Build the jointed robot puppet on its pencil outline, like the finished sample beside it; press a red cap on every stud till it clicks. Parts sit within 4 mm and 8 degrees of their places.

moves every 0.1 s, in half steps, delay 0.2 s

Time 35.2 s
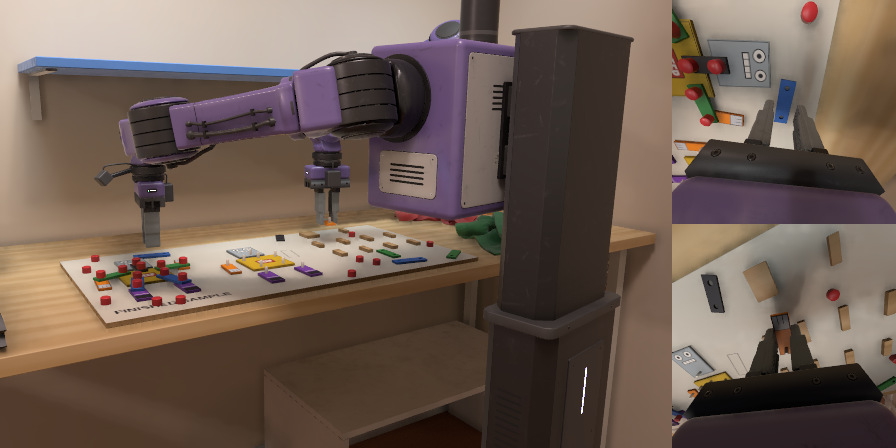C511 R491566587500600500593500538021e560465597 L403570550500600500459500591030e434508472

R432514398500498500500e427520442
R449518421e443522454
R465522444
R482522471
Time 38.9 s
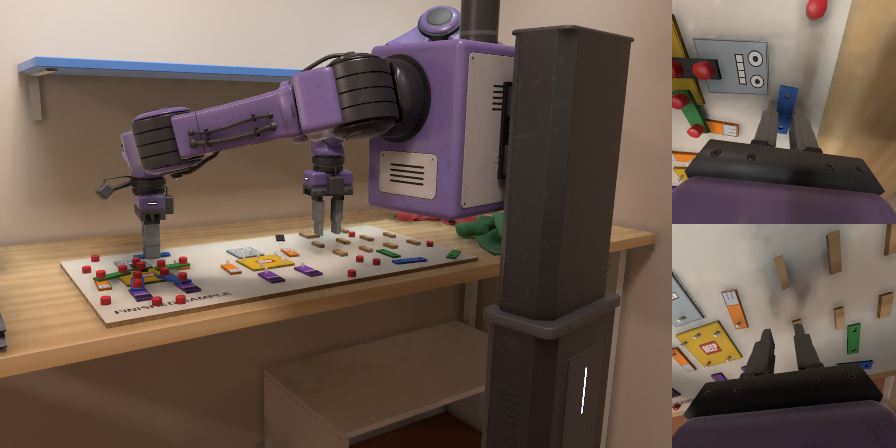C511 R496565561499600500590501544030e555458589 L403577550500600500458500591021e435512473

R621510500499492498500 L510450497500504500500
R595514498e548486512 L524448489500518500500
R565516498500496500500 L541454480500536500500
R537518500 L573468467500562500500
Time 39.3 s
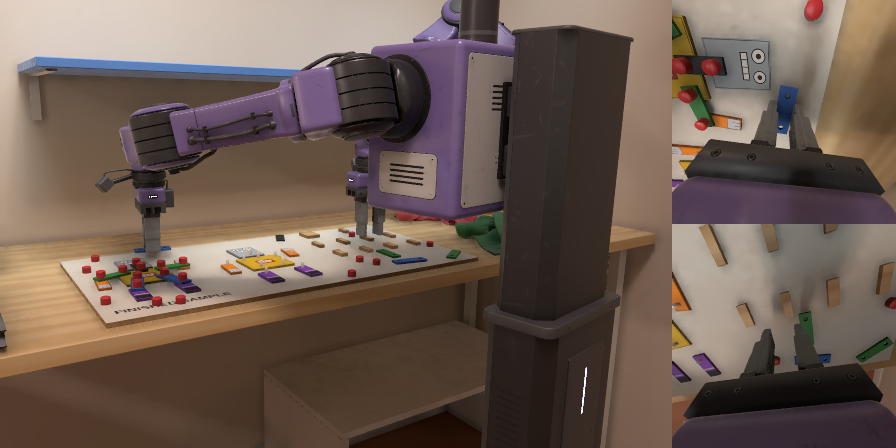C511 R518566561499600500587501549030e568451592 L404572550500600500459500591021e434510472

R516520500 L600482454500582500500
L622492444498596501500
R502510499 L632498441497602499500
R500504500 L634500440497604499500
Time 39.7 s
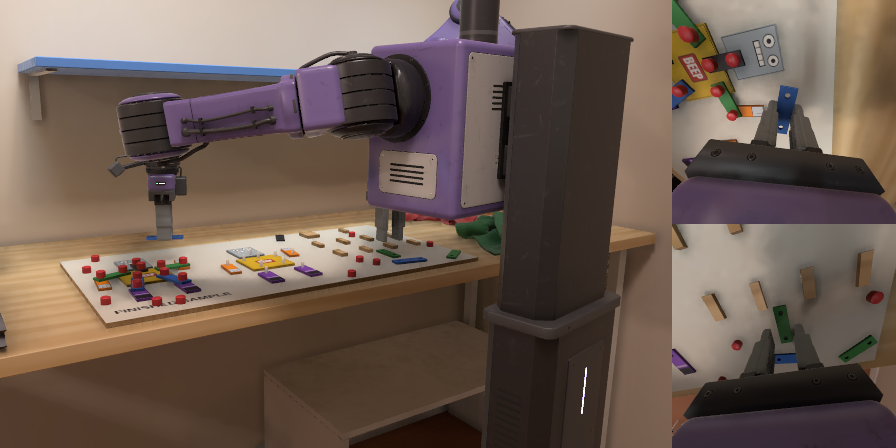C511 R527569561499600500587501550030e572451593 L413566545499600501487499599021e432507463

L635500442498606496500e502496446
L635500442499606498500
L632502441499604498500
L625506445499598498500
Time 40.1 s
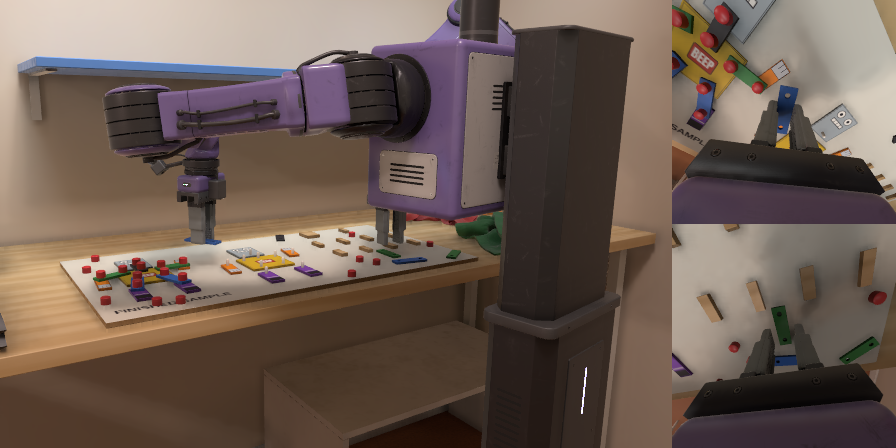C511 R527570561499600500586501550030e571451593 L435566536499600500544500590021e432504452

L612510450499590498500
L586512462499570498500
L561516473499550498500
L533518486499528498500
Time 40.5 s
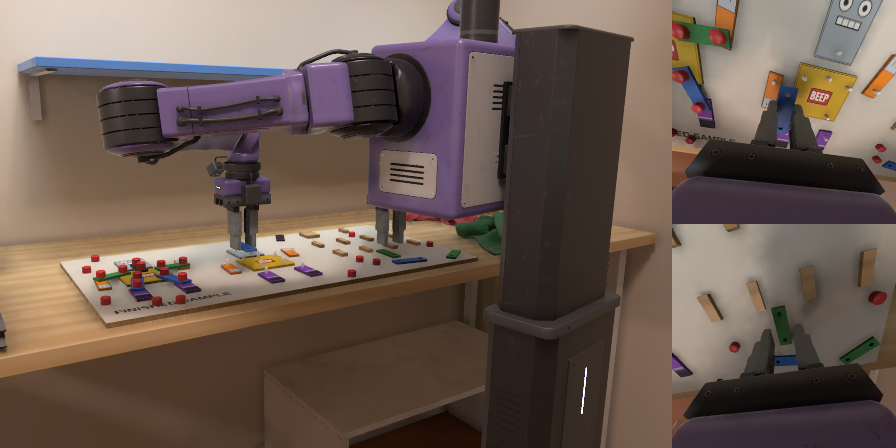C511 R527570561499600500586501550030e571451593 L456566527499600500585500552021e433504446

L517518493
L506514499
L502510499
hold
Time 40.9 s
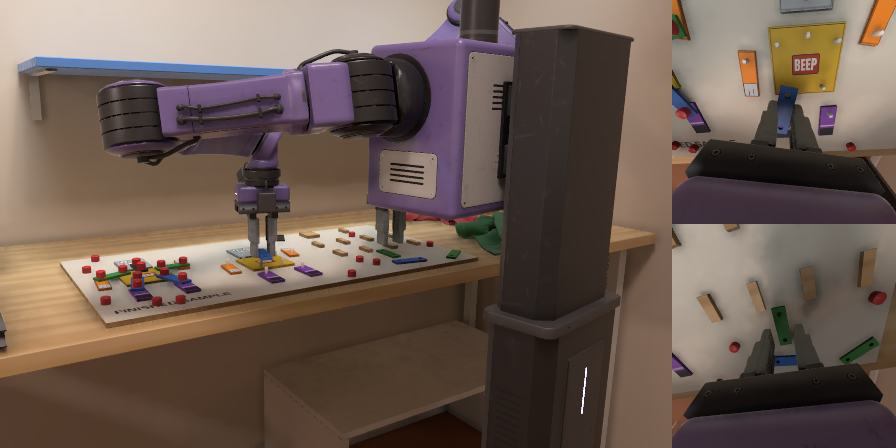C511 R527570561499600500586501550030e571451593 L464569523500600500595500532021e433504446

hold
hold
L499504503501500502500
L499510503
L499514503501502502500
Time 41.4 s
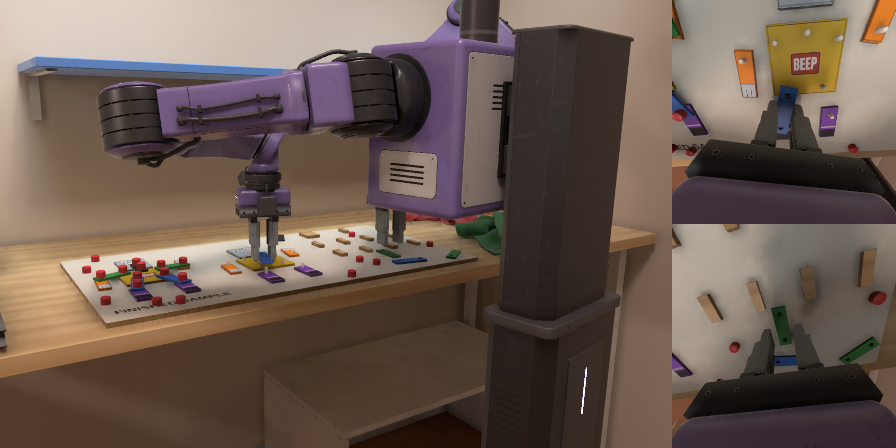C511 R527570561499600500586501550030e571451593 L464570523500600500595500531021e433504446

L501514502
L501516502
L500516500
L500518500
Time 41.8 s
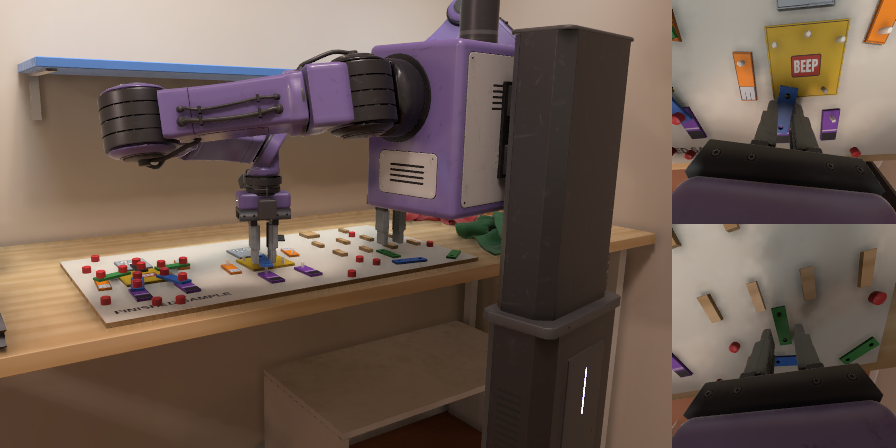C511 R527570561499600500586501550030e571451593 L464572524499600501595500531021e433505446

L500516500
L500512500
hold
hold
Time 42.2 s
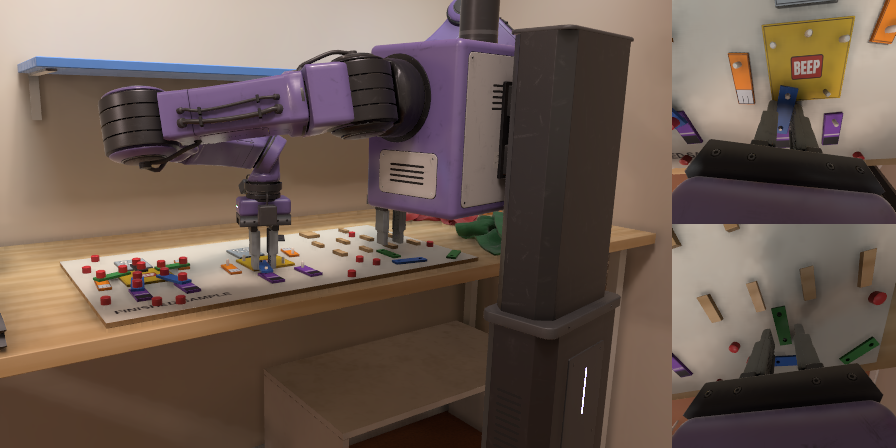C511 R527570561499600500586501550030e571451593 L464575524499600501595500531021e433506447

hold
R497516499499498498500 L500502500500500500510
R496530500 L500502500500500500509
R496536500
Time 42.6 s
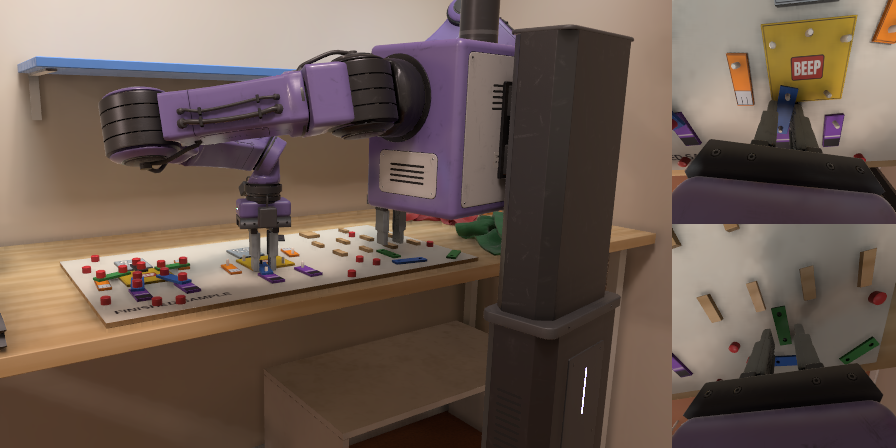C511 R527570561499600500586501550030e571451593 L464575524499600501595500531021e433506447

R497532499 L500500500
R499522498 L500492500
R500512500 L500482500
L498464496
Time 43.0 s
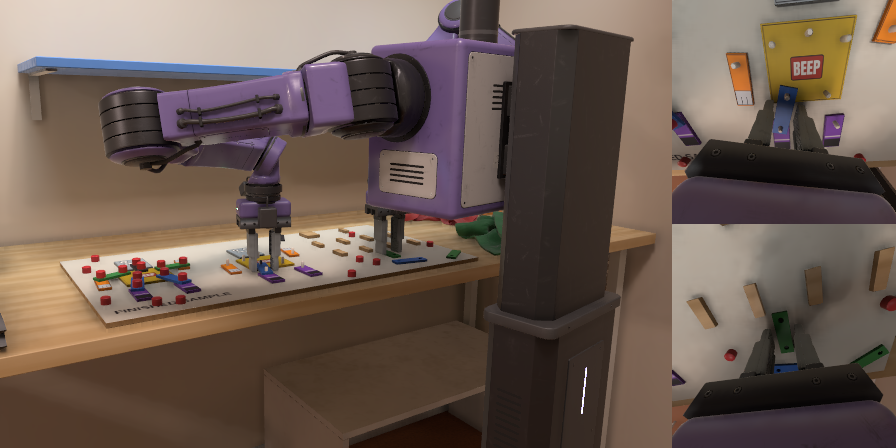C511 R526576561500600499586500551030e566454594 L464575524499600500595501531030e433506447

R500502500500500500470 L495452491
L485448476
L471454456
L449462423
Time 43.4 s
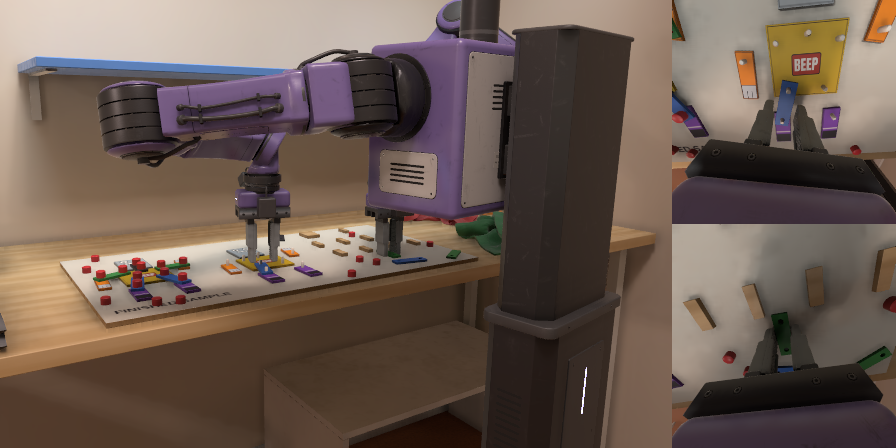C511 R526577561500600500586500551019e565455593 L463570523499600501595500531030e433504446

L431470394
L424474382
R500500500 L427478387
R500494500500500500500 L442484411497500499500
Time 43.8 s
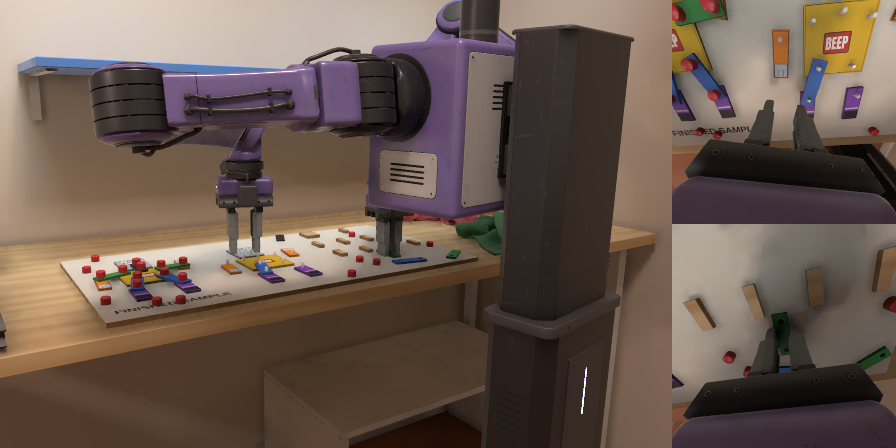C511 R526577561500600500586500551019e565455593 L455563510499600501595500531030e436500431

R500482500 L458490436
R496464500 L477496462
R490452499500502500500
R473448497500518500500
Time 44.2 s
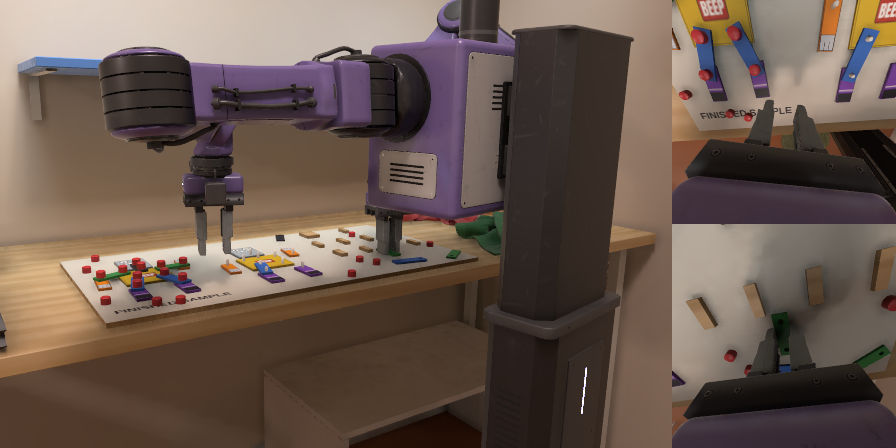C511 R526575561500600500586500551019e566454593 L445561496500600501595500531030e447497413

R453454494500538500500e498482483
R419468490500564500500
R389482486500586500500
R366492480500600500500
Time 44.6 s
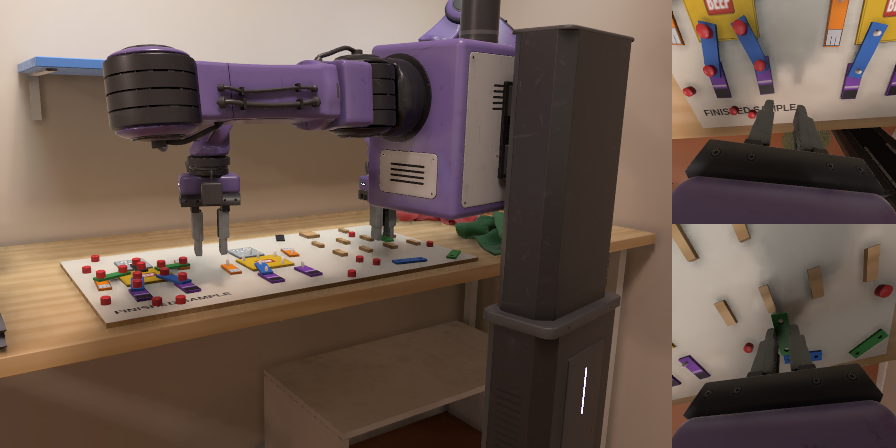C511 R521567560500600500592500540019e569450592 L445561494500600500595500531030e448497411

R356498479500608500500
R353500478501608502500
R356500479501608502500 L500498500
R363504479501602502500e418540433
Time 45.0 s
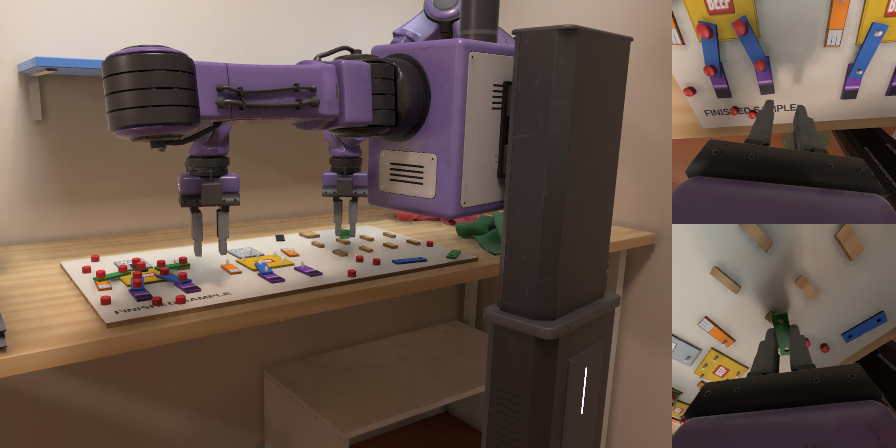C511 R500566557501600500599499484019e556450582 L445561494500600500595500531030e448496411

R377508483499592503500e428548444
R404514487499572503500e446548464 L500500500
R433516491499552503500e463544482
R464518497501530502500e479536500
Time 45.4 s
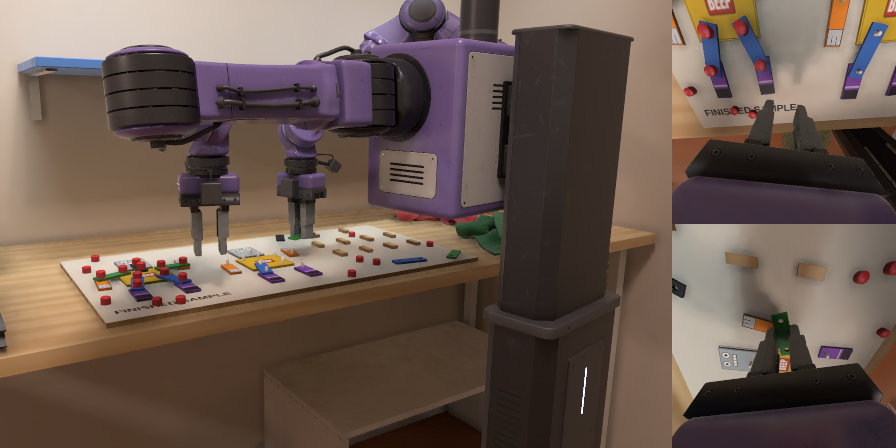C511 R478566554501600500575499434019e541456571 L445561494500600500595500531030e448496411

R486518499e489528509
R496514502e496518514
Re499512514
R501504502
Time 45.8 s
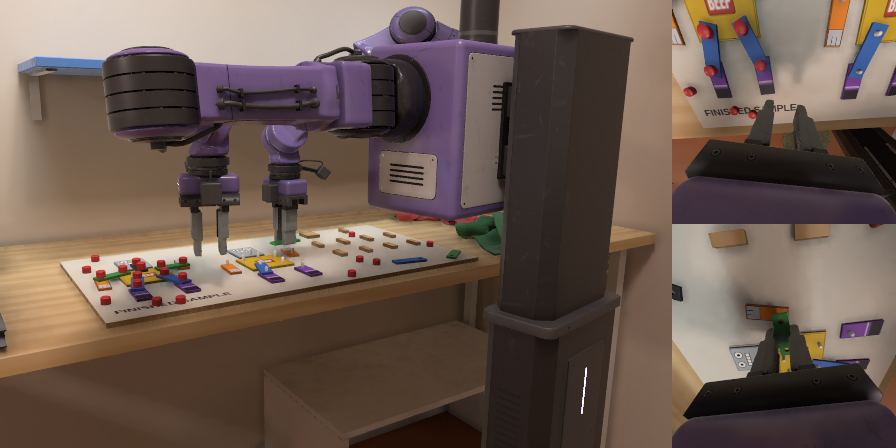C511 R471569553500600500562500421019e536463569 L445561494500600500595500531030e448497411

hold
R500502500
hold
hold
hold
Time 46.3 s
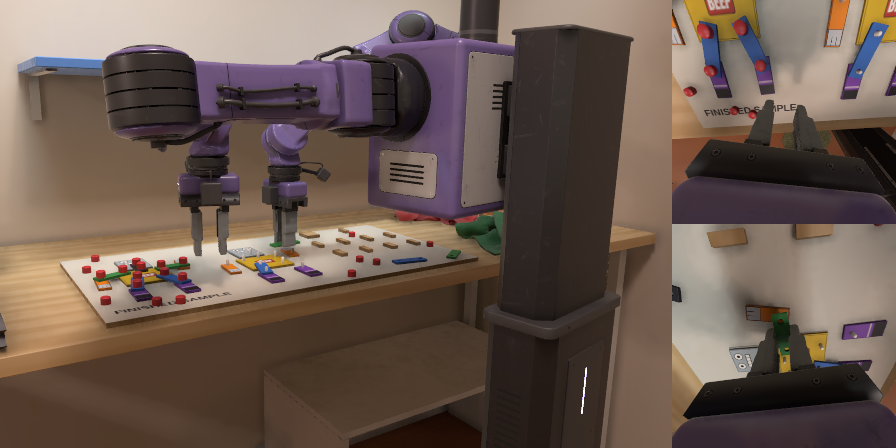C511 R471570553500600500562500421019e536465571 L445561494500600500595500531030e448496411

R499504498
R498510496500498500500
R498514496
R499514498
R500514500500498500500
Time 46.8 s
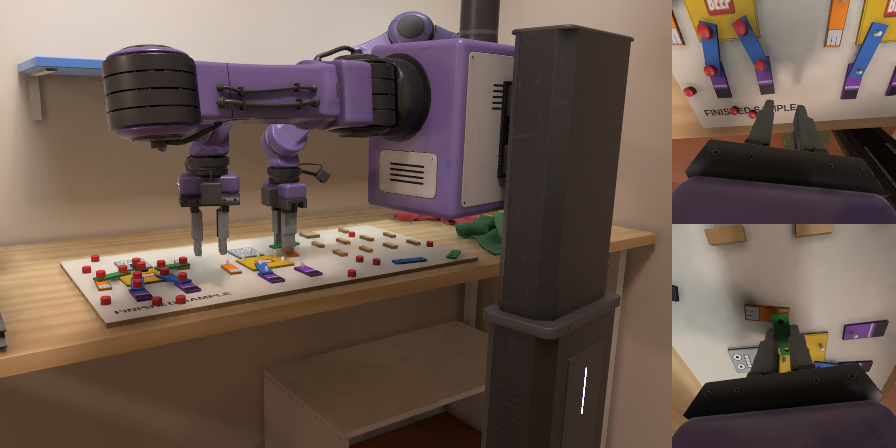C511 R471571552500600500562500422019e536465571 L445561494500600500595500531030e448496411

R501516502e496518509
R500518500e496522514
R498518501e497524515
Re499516510
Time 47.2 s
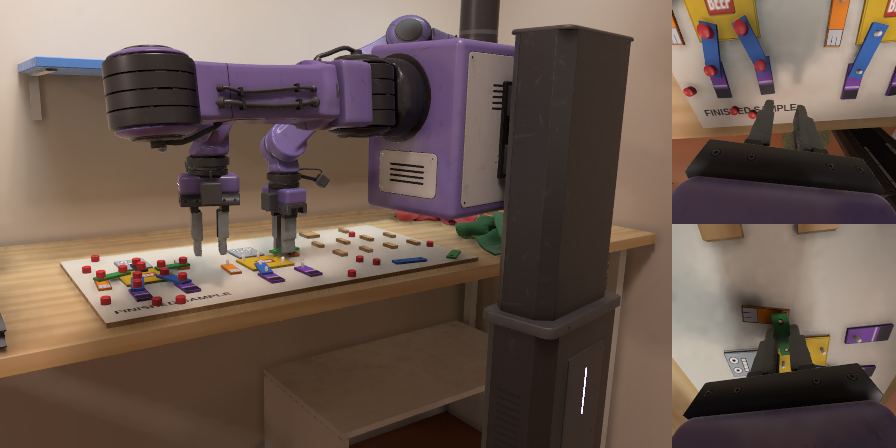C511 R471574552500600500563500422019e535467571 L445561494500600500595500531030e448496411

hold
R502502499
hold
hold
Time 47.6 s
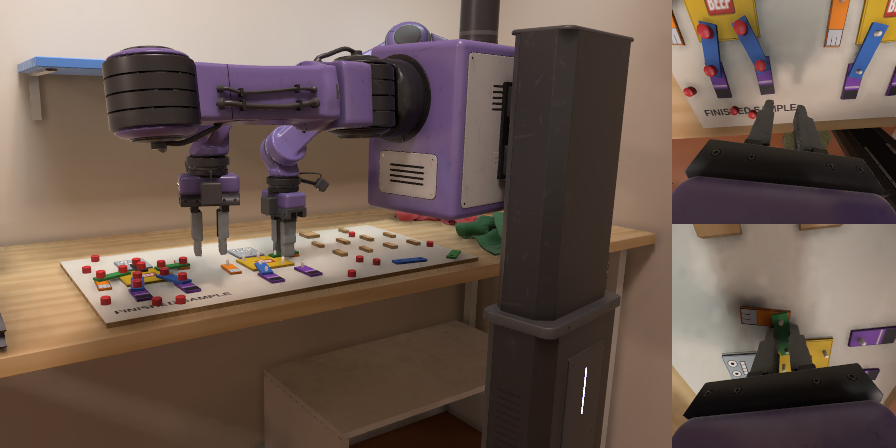C511 R471575552500600500563500422019e535470573 L445561494500600500595500531030e448497411

R500502500500500500510
R500502500499500498509
hold
hold
R502500499
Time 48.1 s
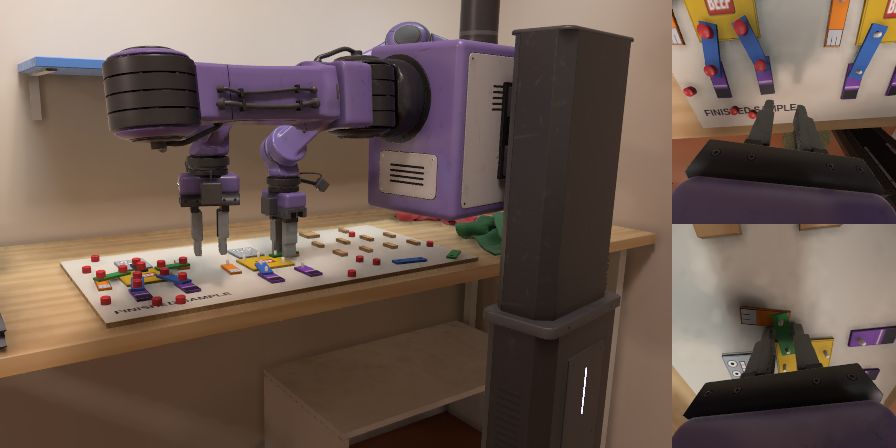C511 R471575552500600500563500422028e535470573 L445561494500600500595500531030e448497411

R502494499
R501482502
R500464504
R500452512500502500500
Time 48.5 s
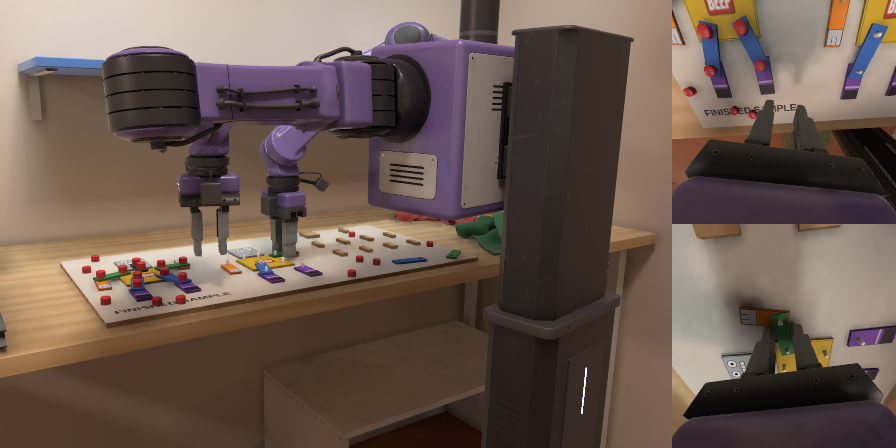C511 R471575552501600500563499422028e535470573 L445561494500600500595500531030e448497411

R497452527500508500500
R494462551500518500533
R490476585500532500500
R486488615500542500500
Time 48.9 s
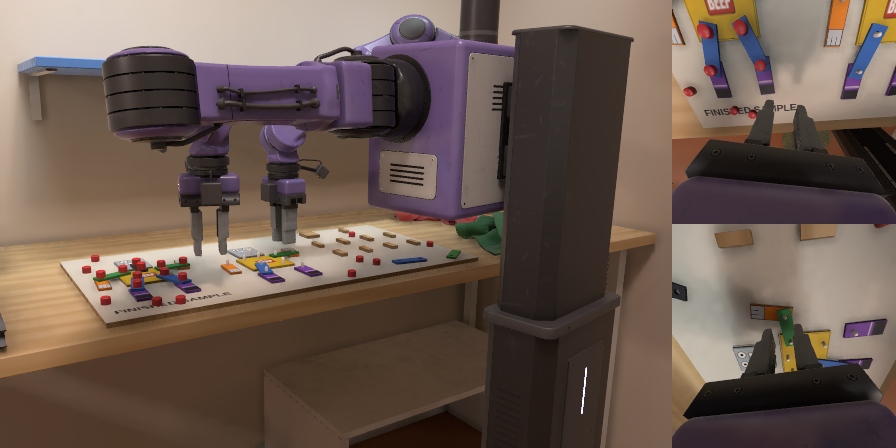C511 R471568555500600500561500421028e537466574 L445561494500600500595500531030e448497411

R485496634500548500500
R484500641500550500500e511532540
R486504636501548502500e507538537
R485508622501544502500
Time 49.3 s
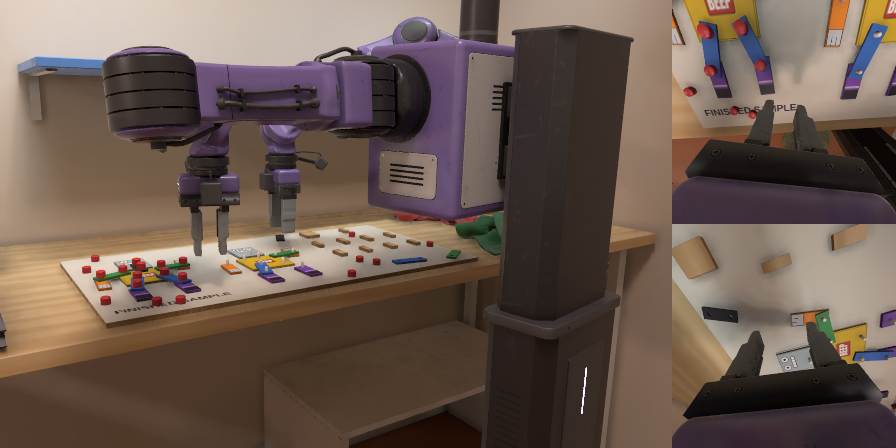C511 R468566573500600499541499409061e539467578 L445561494500600500595500531030e448497411

R490514594503536501500
R493518566502526499500
R496520534
R497518515
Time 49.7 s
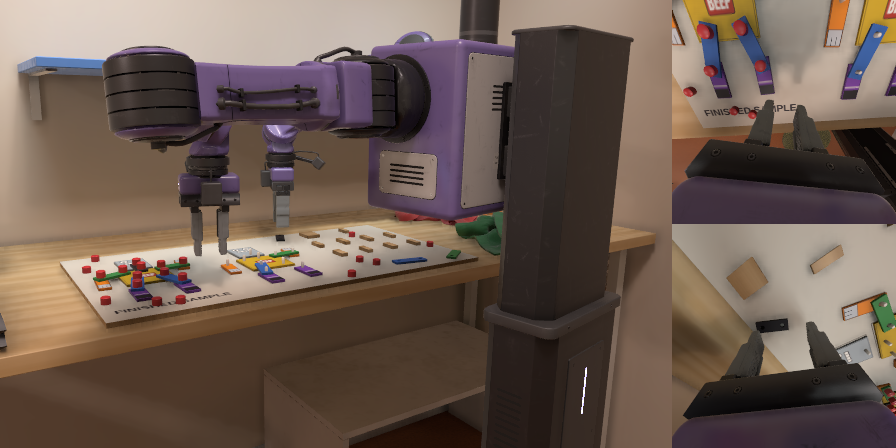C511 R466567592500600500518500402061e540473584 L445561494500600500595500531030e448497411

R500514504
R501508502
hold
hold
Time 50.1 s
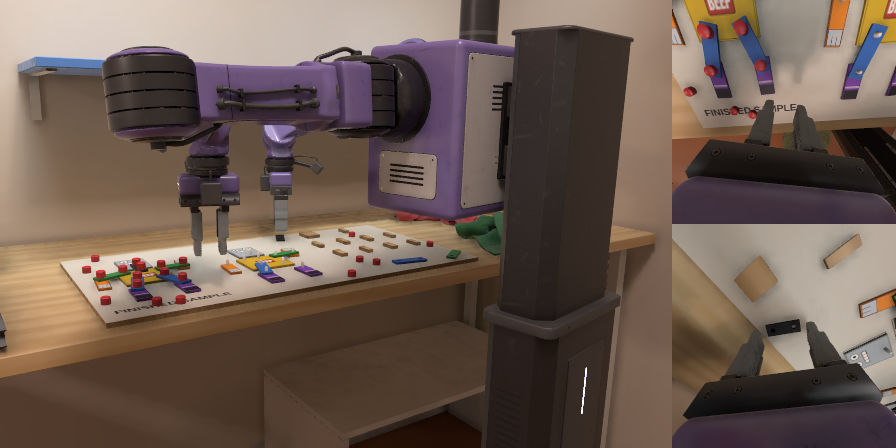C511 R465570596500600500514500401061e539477584 L445561494500600500595500531030e448497411

hold
hold
R498516501
R498530501
R498538501
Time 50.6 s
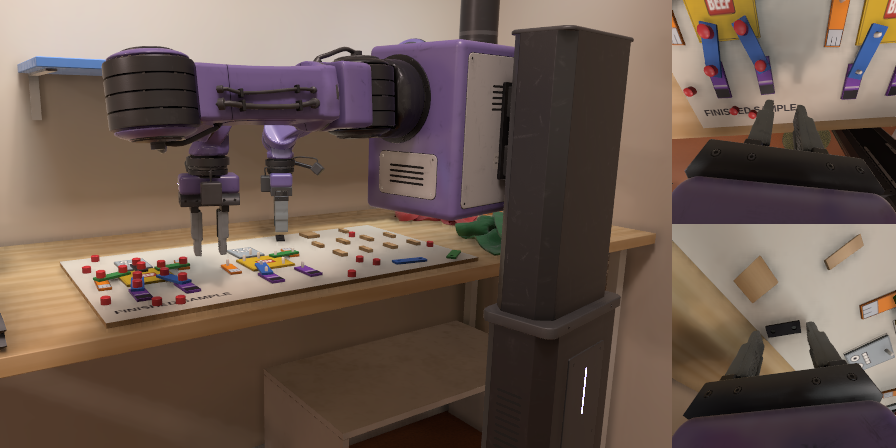C511 R465570596500600500514500401061e539477584 L445561494500600500595500531030e448497411

R498532501
R498520501
R500512500
hold
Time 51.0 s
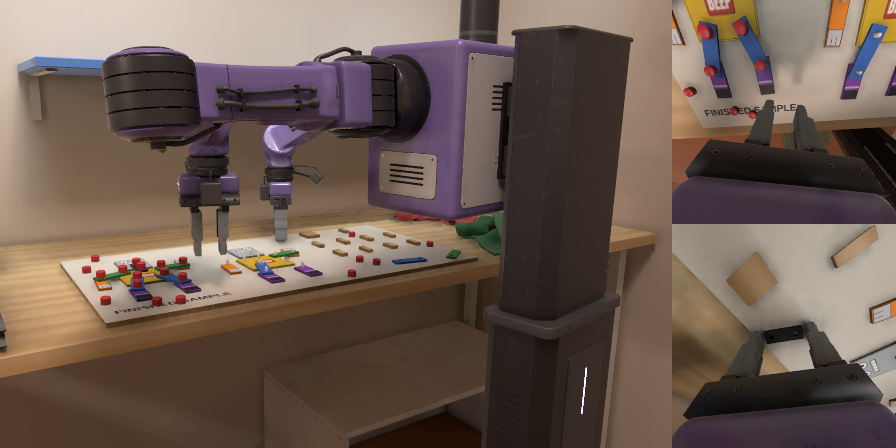C511 R465576596500600500514500401061e538480584 L445561494500600500595500531030e448497411

R500502500501500502460
R500502500498500501460
R501502502500500500460
R501502502500500500490
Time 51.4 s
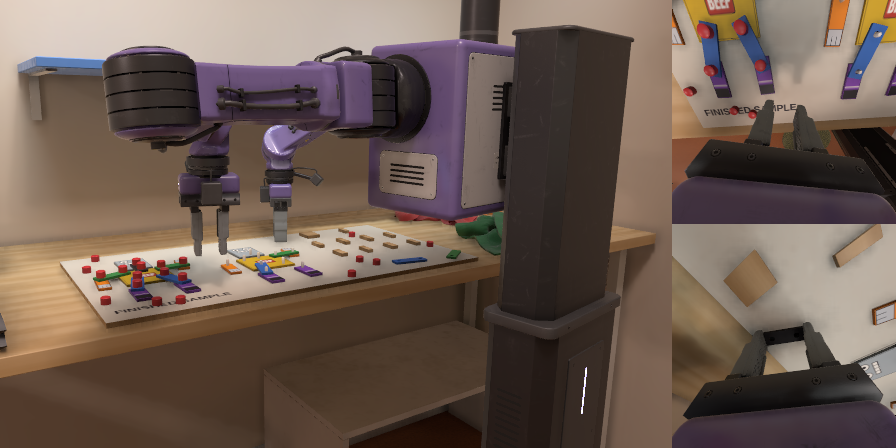C511 R465576596500600500514500401052e538481584 L445561494500600500595500531030e448497411

R501500502500500500490
R500494500500500500490
R500482500
R500464496
R499450489
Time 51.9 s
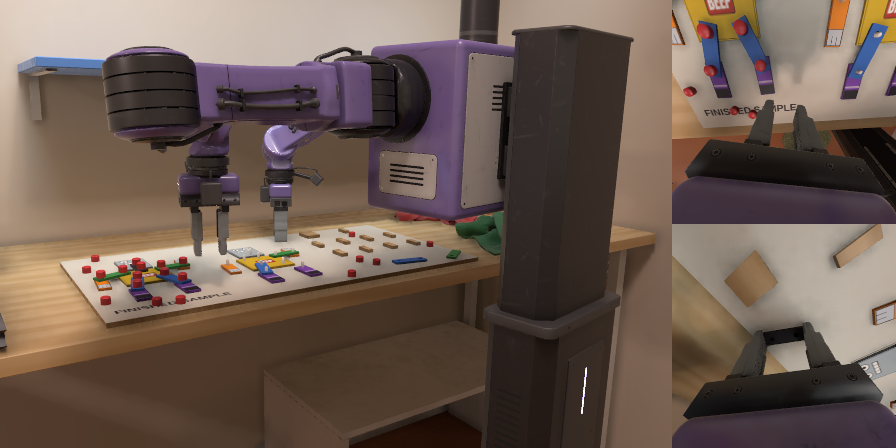C511 R465576596500600500514500401052e538481584 L445561494500600500595500531030e448497411

R496446472500494500500
R490452448500484500500
R480468410500472500500
R474482378500462500500e480484463
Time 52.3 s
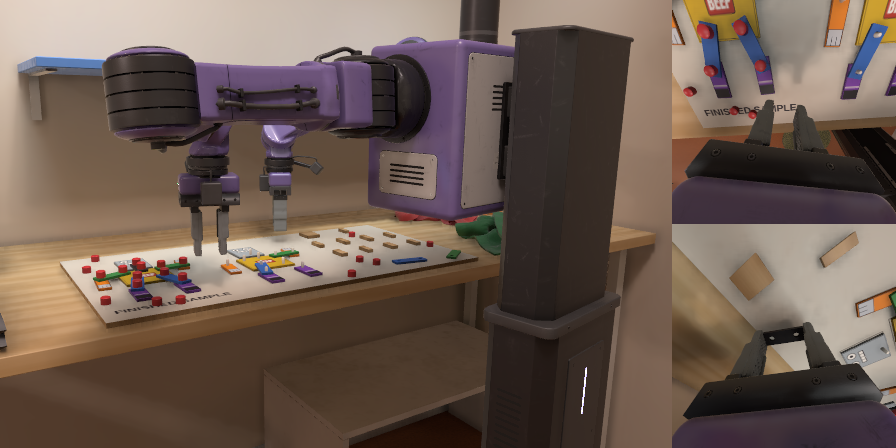C511 R465569593500600500515500401052e539476583 L445561494500600500595500531030e448497411

R469492353500456500500
R469498344498454501500
R471504352497456499500e468514449
R474510366497460499500e471532464
